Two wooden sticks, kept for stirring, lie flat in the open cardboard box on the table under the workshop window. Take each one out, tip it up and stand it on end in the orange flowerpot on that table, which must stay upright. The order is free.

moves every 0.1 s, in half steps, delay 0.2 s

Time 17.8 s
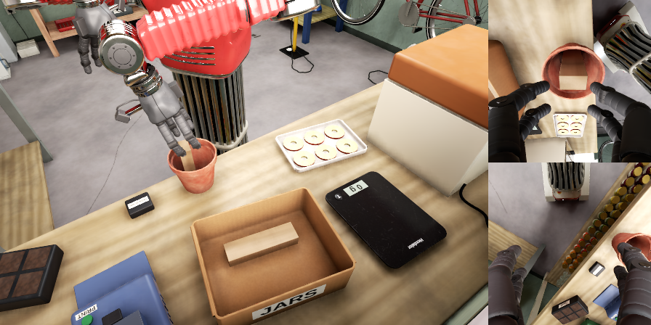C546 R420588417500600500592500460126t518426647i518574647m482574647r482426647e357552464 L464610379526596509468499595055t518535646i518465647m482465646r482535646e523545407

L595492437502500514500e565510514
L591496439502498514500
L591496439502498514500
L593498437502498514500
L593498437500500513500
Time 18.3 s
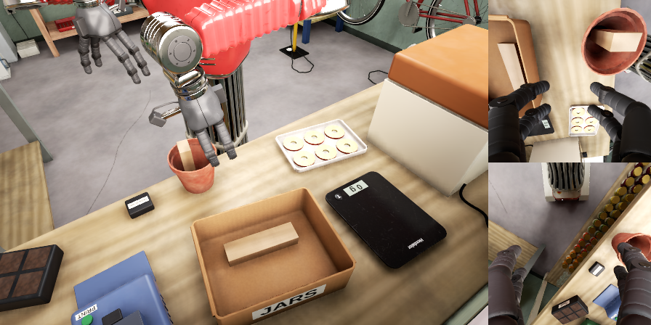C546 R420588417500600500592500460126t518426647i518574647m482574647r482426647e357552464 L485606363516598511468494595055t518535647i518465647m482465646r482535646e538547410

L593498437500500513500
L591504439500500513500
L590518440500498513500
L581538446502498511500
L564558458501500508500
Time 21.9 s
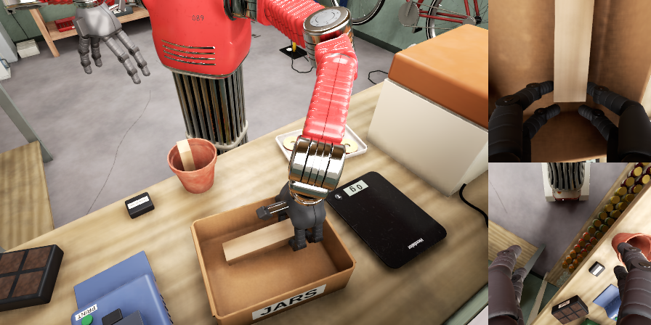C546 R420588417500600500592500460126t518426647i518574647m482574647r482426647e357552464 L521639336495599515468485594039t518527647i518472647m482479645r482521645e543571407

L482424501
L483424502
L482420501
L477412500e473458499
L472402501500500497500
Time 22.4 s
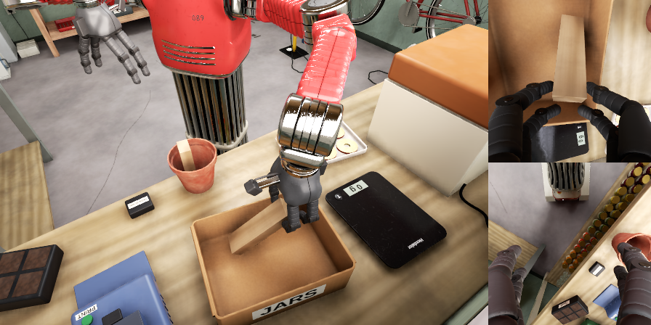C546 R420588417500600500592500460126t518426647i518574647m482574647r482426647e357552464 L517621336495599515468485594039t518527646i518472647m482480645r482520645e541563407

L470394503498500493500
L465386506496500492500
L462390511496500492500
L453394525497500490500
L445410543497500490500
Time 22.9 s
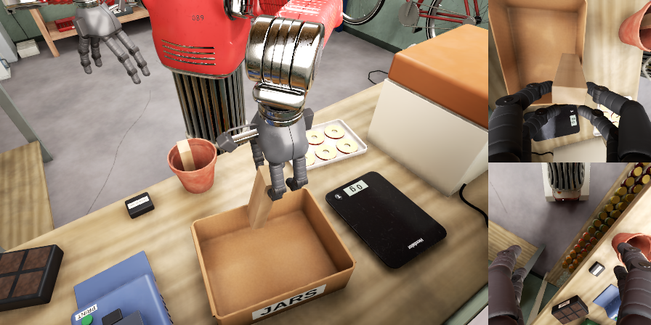C546 R420588417500600500592500460126t518426647i518574647m482574647r482426647e357552464 L508593337500599512468488594038t518526646i518472647m482480645r482520645e530549407

L437430563497500490500
L436452577497500490500
L434470591497500490500e532466524
L433484595497500490500e528468523
L432492597497500490500e515464524
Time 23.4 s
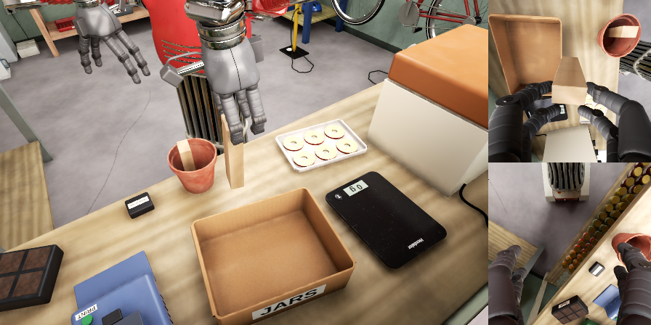C546 R420588417500600500592500460126t518426647i518574647m482574647r482426647e357552464 L493577353509599509467494594038t518526646i518472647m482480645r482520645e533539412

L434496598499500492500e504464521
L436498595498498493500e497468518
L440498590499498494500
L449496574501500496500
L465496553
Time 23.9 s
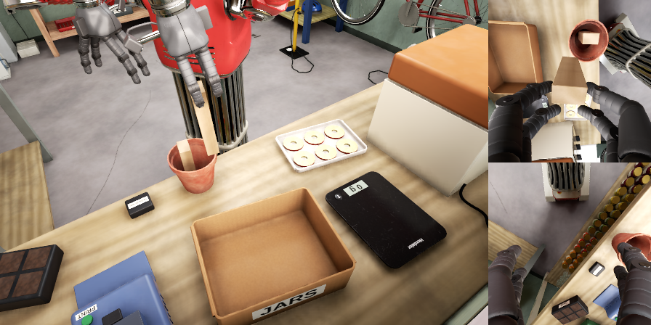C546 R420588417500600500592500460126t518426647i518574647m482574647r482426647e357552464 L476576377517598506466500594038t518526646i518472647m482480645r482520645e534530417

L479496532500500500500
L492498514
hold
hold
hold
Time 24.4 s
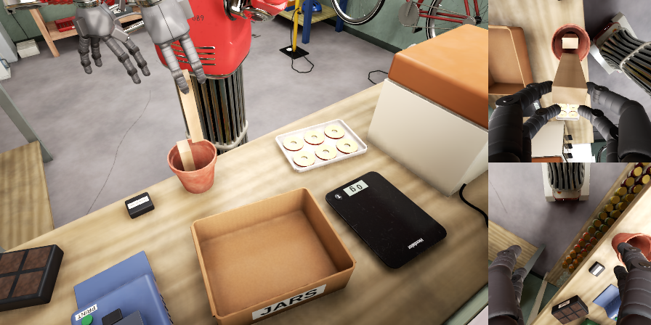C546 R420588417500600500592500460126t518426647i518574647m482574647r482426647e357552464 L471576384519598506466501594038t518526646i518472647m482480645r482520645e533529418

L499512502
L498532503500498500500
L499556502499494502500
L499570502499492502500e510522490
L499580502500492503500e511526488
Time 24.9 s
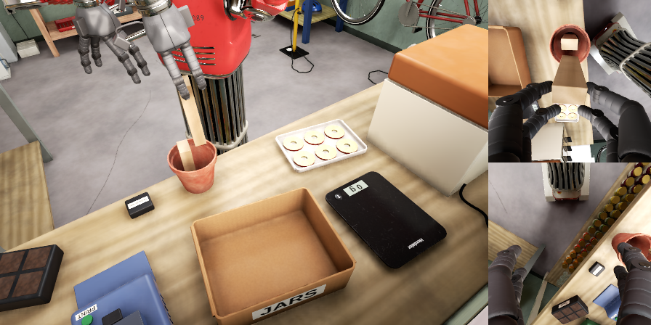C546 R420588417500600500592500460126t518426647i518574647m482574647r482426647e357552464 L470583384518598506465500594038t518526646i518472647m482480645r482520645e534531416

L499584502499492502500e510528487
L499582502e508532486
L499574502e504528488
L499558502
L500542503
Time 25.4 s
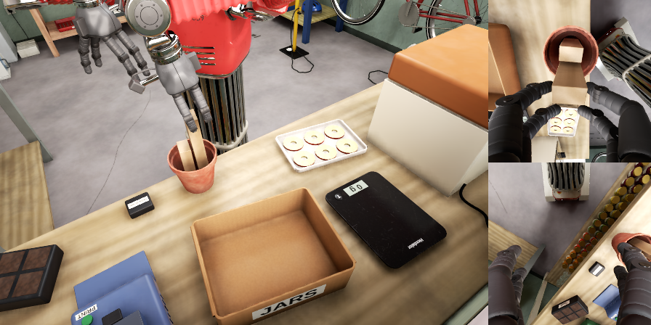C546 R420588417500600500592500460126t518426647i518574647m482574647r482426647e357552464 L470603384517598507460501592038t518526646i518472647m482480645r482520645e535537413

L500530503
L500526503
L500512500
hold
hold
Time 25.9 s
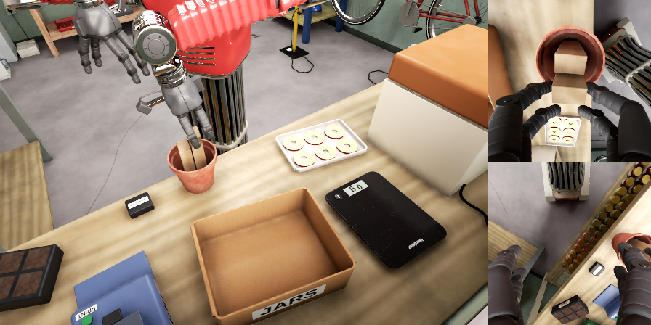C546 R420588417500600500592500460126t518426647i518574647m482574647r482426647e357552464 L470613384517598507460500592038t518526646i518472647m482480645r482520645e535542411

L500496503
hold
L500500503
L500504503
L502508501
L502508501
L500496503
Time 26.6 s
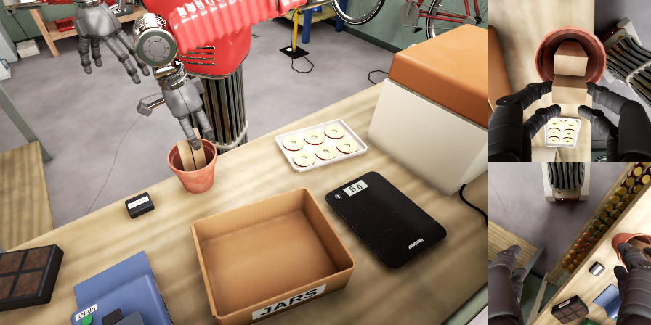C546 R420588417500600500592500460126t518426647i518574647m482574647r482426647e357552464 L470614384517598507460501592038t518526646i518472647m482480645r482520645e535543411

hold
hold
hold
hold
hold
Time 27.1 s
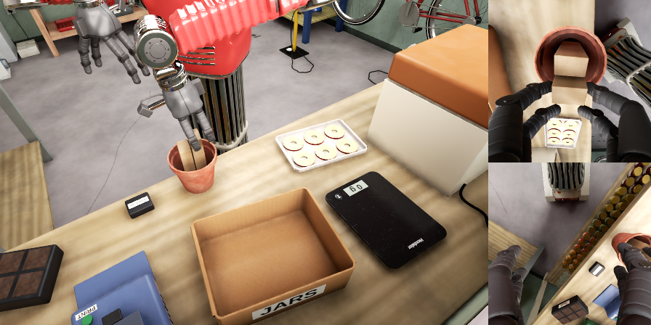C546 R420588417500600500592500460126t518426647i518574647m482574647r482426647e357552464 L470614384517598507460501592038t518526646i518472647m482480645r482520645e535543411

Lt500495499
L500498500t500498500i500504499
Lt500500499i500499500
Lt500501500m500499500r500501500
Li500499500
Lt500501500i500499500m500498500r500502500
Lt500501500i500498500m500497500r500503500
Lt500505500i500495500m500493501r500507501
Lt500508500i500492500m500488501r500512501
Li500494500m500488501r500512501
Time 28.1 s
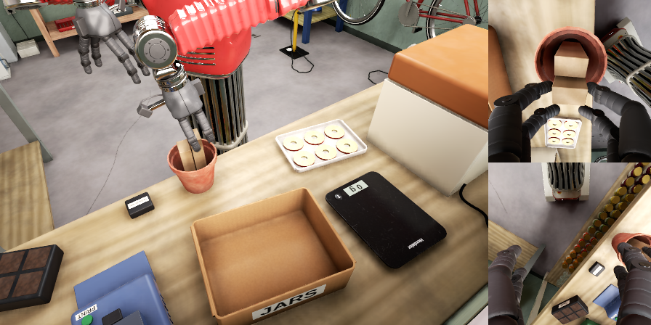C546 R420588417500600500592500460126t518426647i518574647m482574647r482426647e357552464 L470615384517598507460501592043t518529646i518470647m482478645r482522645e535543411

Lt500503500i500497500
Lm500495501r500505501
hold
L500486503
L500470503
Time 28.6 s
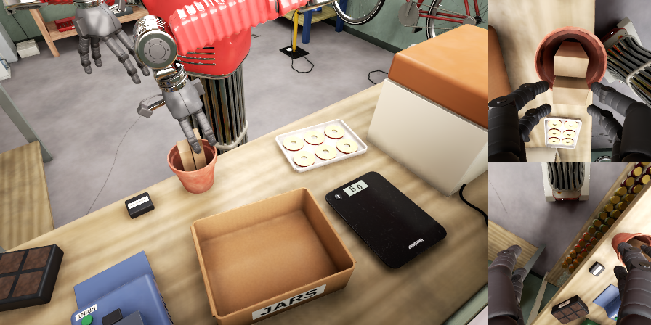C546 R420588417500600500592500460126t518426647i518574647m482574647r482426647e357552464 L470615384517598507460501592056t518536646i518464647m482465646r482535646e535543411

L502450501
L503434502
L502418501
L500410503e498466516
L500422503e495466516
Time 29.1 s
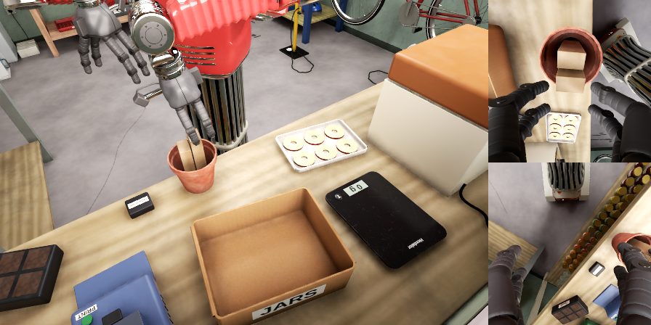C546 R420588417500600500592500460126t518426647i518574647m482574647r482426647e357552464 L470606384517598507460501592056t518536646i518464647m482464647r482536647e535540412

L500442503
L502468501
L500484500
hold
hold
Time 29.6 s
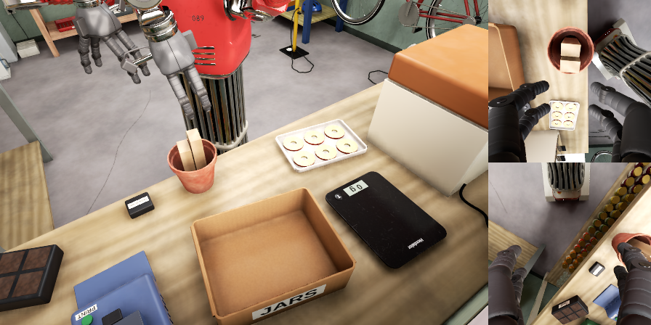C546 R420588417500600500592500460126t518426647i518574647m482574647r482426647e357552464 L470590384517598507460501592056t518536646i518464647m482464647r482536647e534534415

hold
hold
hold
hold
hold
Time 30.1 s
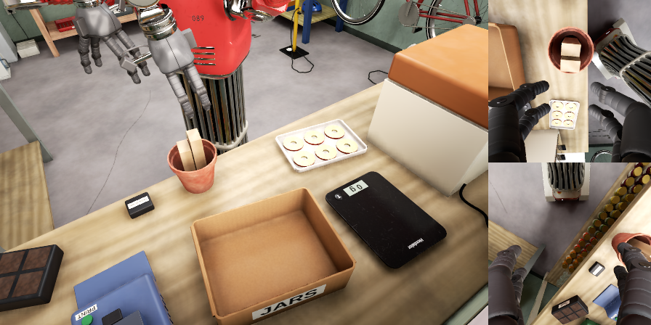C546 R420588417500600500592500460126t518426647i518574647m482574647r482426647e357552464 L470589384517598507460501592056t518536646i518464647m482464647r482536647e534533415

hold
hold
hold
hold
hold
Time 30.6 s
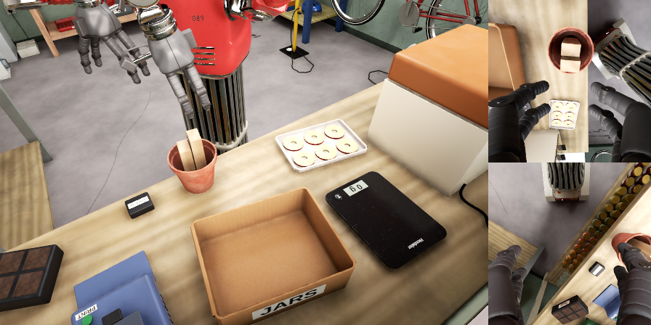C546 R420588417500600500592500460126t518426647i518574647m482574647r482426647e357552464 L470590384517598507460501592056t518536646i518464647m482464647r482536647e534533415

done
